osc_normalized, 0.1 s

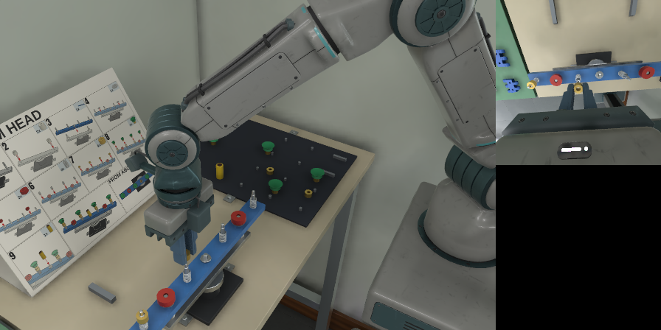R 443 354 161, -1 0 -100, -1 -100 0, 16. Base. Camera 97 761 738, 40 -69 -60, -86 -51 2

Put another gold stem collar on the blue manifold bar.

[0.003, -0.003, -0.004, 0.000, 0.000, 0.000, 1.00, 0.000, 0.000, 0.000]
